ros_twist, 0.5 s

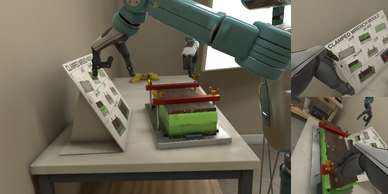R 445 3 964, -1 0 -100, 27 96 0, 0, tips 16 39 124, 16 52 126, 6 45 63. L 577 446 1038, 6 -33 -94, -99 -14 -1, 62, tips 15 5 124, 15 -99 125, 6 -43 74. Base. Camera 255 1074 1136, 34 -91 -24, -94 -33 -5

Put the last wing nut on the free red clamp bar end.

right_twist: {linear: {x: 0.000, y: 0.000, z: -0.017}, angular: {x: 0.00, y: 0.00, z: 0.00}}
right_gripper: {position: 0.000}
right_thumb: {thumb_x: 0.000, thumb_y: 0.000, thumb_z: 0.000}
right_index: {index_x: 0.000, index_y: 0.000, index_z: 0.000}
right_middle: {middle_x: 0.000, middle_y: 0.000, middle_z: 0.000}
left_twist: {linear: {x: 0.000, y: 0.000, z: 0.000}, angular: {x: 0.00, y: 0.00, z: 0.00}}
left_gripper: {position: 0.062}
left_thumb: {thumb_x: 0.000, thumb_y: 0.000, thumb_z: 0.000}
left_index: {index_x: 0.000, index_y: 0.000, index_z: 0.000}
left_middle: {middle_x: 0.000, middle_y: 0.000, middle_z: 0.000}
cmd_vel: {linear: {x: 0.000, y: 0.000}, angular: {z: 0.000}}
